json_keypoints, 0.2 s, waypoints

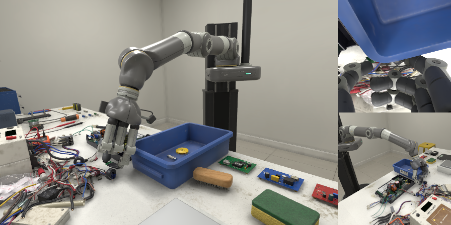R 787 -517 51, 32 -27 -91, 86 49 16, 7, tips 0 -54 173, 30 4 174, 0 -24 130, -30 -24 130. Camera 1273 -342 293, -97 -2 -23, -1 100 -5
{"arm": {"points": [749.0, -484.2, 160.0, 775.9, -523.5, 49.1, 799.0, -510.4, 53.3], "thumb": [0.0, -54.4, 172.8], "index": [30.3, 3.5, 174.0], "middle": [0.0, -24.2, 130.1], "ring": [-30.3, -24.2, 130.1]}}

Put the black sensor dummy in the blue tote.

{"arm": {"points": [749.1, -482.9, 192.8, 778.9, -520.5, 82.4, 796.1, -510.8, 85.5], "thumb": [0.0, -50.6, 172.9], "index": [30.3, -2.4, 170.7], "middle": [0.0, -24.2, 130.4], "ring": [-30.3, -24.2, 130.4]}}
